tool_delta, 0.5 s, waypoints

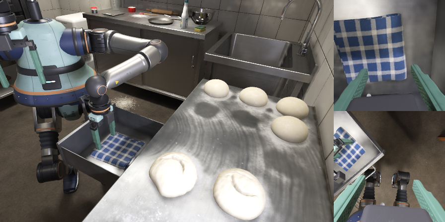R -389 275 504, 0 100 0, -95 0 -31, 80. L -206 537 551, -1 100 1, -42 1 -91, 72. Camera 626, 3 58 81, 100 -5 0

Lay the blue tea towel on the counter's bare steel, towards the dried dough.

R500500500 L519517571500500496500
